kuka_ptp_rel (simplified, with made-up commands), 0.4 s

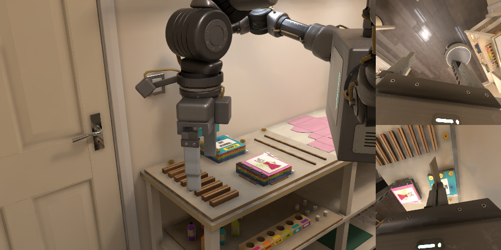R joints 111 38 -128 75 -69 23 -103, 601 -410 1051, 0 2 -100, 76 -65 -1, 2. L joints -7 134 10 112 -70 39 126, 384 501 1247, 0 0 -100, 0 -100 0, 110. Torso joints 811. Base. Camera 258 1029 1521, 25 -90 -35, -97 -25 -4

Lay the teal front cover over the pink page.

R: PTP_REL {A1 -0.44, A2 13.96, A3 4.97, A4 11.99, A5 2.60, A6 -0.14, A7 8.31}
R: GRIP(0.0)
L: PTP_REL {A1 -0.06, A2 0.01, A3 0.00, A4 -0.06, A5 0.02, A6 0.00, A7 -0.03}
